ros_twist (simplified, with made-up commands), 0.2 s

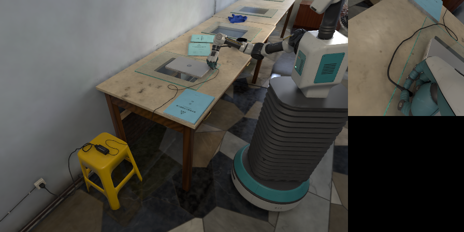R 468 -491 790, -8 -3 -100, 47 88 -6, 0, tips 18 36 107, 19 53 109, 7 45 62, -10 42 56, -22 42 51. Base. Camera 671 1032 1579, 6 -76 -65, -100 -7 -2

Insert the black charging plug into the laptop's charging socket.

twist: {linear: {x: 0.005, y: -0.001, z: 0.004}, angular: {x: 0.58, y: -0.35, z: -0.03}}
gripper: {position: 0.000}
thumb: {thumb_x: 0.000, thumb_y: 0.000, thumb_z: 0.000}
index: {index_x: 0.000, index_y: 0.000, index_z: 0.000}
middle: {middle_x: 0.000, middle_y: 0.000, middle_z: 0.000}
ring: {ring_x: 0.000, ring_y: 0.000, ring_z: 0.000}
little: {little_x: 0.000, little_y: 0.000, little_z: 0.000}
cmd_vel: {linear: {x: 0.000, y: 0.000}, angular: {z: 0.00}}
